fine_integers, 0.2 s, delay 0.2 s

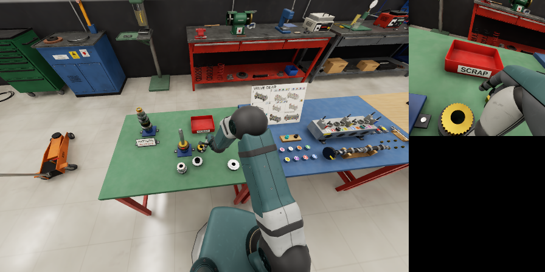R 527 359 62, -3 44 -90, 100 7 0, 72, tips 15 -12 123, 15 106 124, 6 44 75. Base. Camera 12 196 841, 59 19 -79, 30 -95 0
52712,35938,6199,-18894,-20366,-4372,7204,1506,-1242,12293,1535,10563,12373,638,4360,7488,0,0,0

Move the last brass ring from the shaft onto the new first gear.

50928,39645,8822,-18352,-20298,-4644,4688,1519,395,12477,1538,9118,12516,632,4379,7416,11,0,-2
